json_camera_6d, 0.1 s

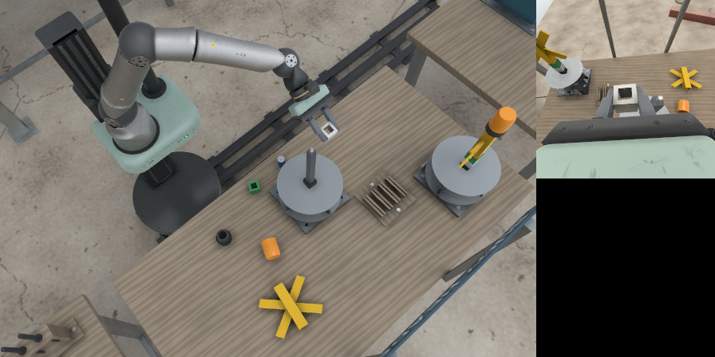R 167 -126 1230, 55 78 29, -76 61 -21, 35. Base. Camera 2178, -7 -39 -92
{"arm": {"position": [0.167, -0.126, 1.230], "rotation": [0.341, 0.110, -0.934, -0.764, 0.612, -0.206], "gripper": 0.035}, "base": [0.000, 0.000, 0.000]}

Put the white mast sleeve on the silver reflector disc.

{"arm": {"position": [0.137, -0.105, 1.210], "rotation": [0.274, 0.033, -0.961, -0.775, 0.600, -0.200], "gripper": 0.026}, "base": [0.000, 0.000, 0.000]}
